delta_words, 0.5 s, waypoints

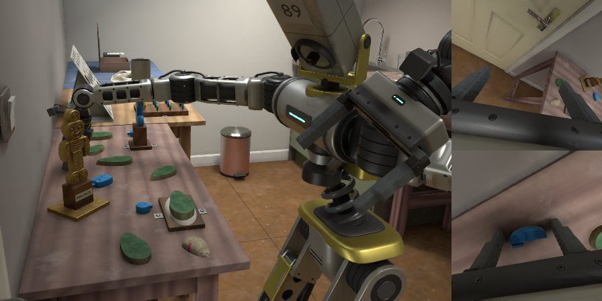R -452 497 1259, -26 96 -1, -4 0 100, 75. L 139 198 506, -73 68 -9, -43 -34 84, 110. Base. Camera 514, 1 33 94, 100 -4 0

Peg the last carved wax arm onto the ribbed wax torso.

R right 0 close 31 L right 1 up 1 B500500500
